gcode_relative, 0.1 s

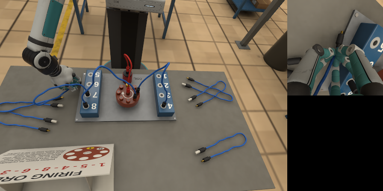R 580 -223 848, -23 23 -95, 43 89 12, 3, tips 0 -9 144, 9 -3 143, 5 6 142, -5 10 143, -10 -5 144. Base. Camera 1055 63 1537, -54 9 -84, -2 99 12

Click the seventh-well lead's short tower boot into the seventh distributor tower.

G91 G1 X-6.3 Y-0.1 Z4.8 A-0.8 B-0.6 C-2.0 S0.0
M100 (thumb) 0.0 -1.2 0.2
M100 (index) 1.2 -0.5 1.6
M100 (middle) 1.1 1.1 1.2
M100 (ring) -1.1 1.1 1.1
M100 (little) -1.1 -0.1 1.2
